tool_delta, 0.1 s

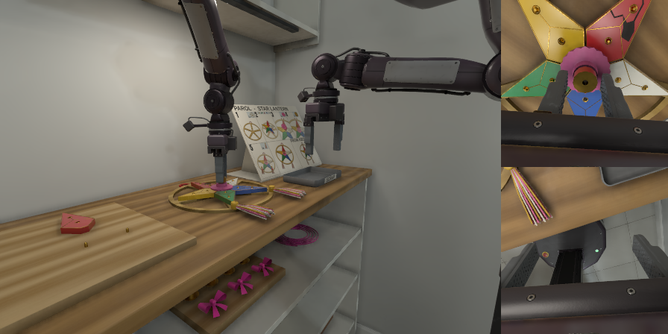R 202 91 714, 0 100 0, 80 0 60, 110. L -85 170 726, 0 100 0, 9 0 100, 38. Base. Camera 1085, 0 19 98, 100 1 0

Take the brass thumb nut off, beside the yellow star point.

R500500500500500500500 L500500500500500500462
